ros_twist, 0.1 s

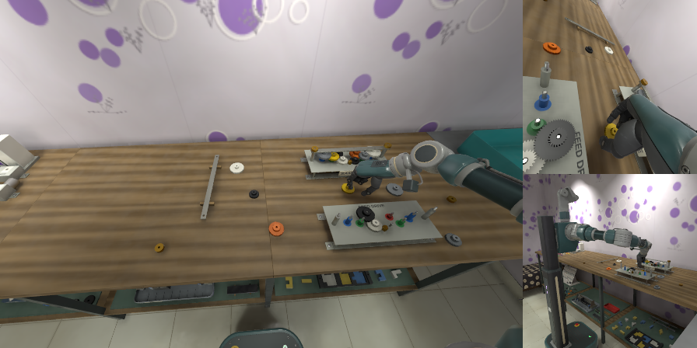R 505 -363 68, 0 2 -100, 65 76 1, 15, tips 15 26 124, 15 68 125, 7 43 74, -10 40 66, -21 39 60. Base. Camera 131 -11 592, 67 -5 -74, -7 -100 0

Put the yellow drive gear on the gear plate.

twist: {linear: {x: 0.130, y: -0.018, z: -0.059}, angular: {x: -0.01, y: 0.01, z: -0.43}}
gripper: {position: 0.016}
thumb: {thumb_x: 0.000, thumb_y: 0.000, thumb_z: 0.000}
index: {index_x: 0.000, index_y: 0.000, index_z: 0.000}
middle: {middle_x: 0.000, middle_y: 0.000, middle_z: 0.000}
ring: {ring_x: 0.000, ring_y: 0.000, ring_z: 0.000}
little: {little_x: 0.000, little_y: 0.000, little_z: 0.000}
cmd_vel: {linear: {x: 0.000, y: 0.000}, angular: {z: 0.00}}
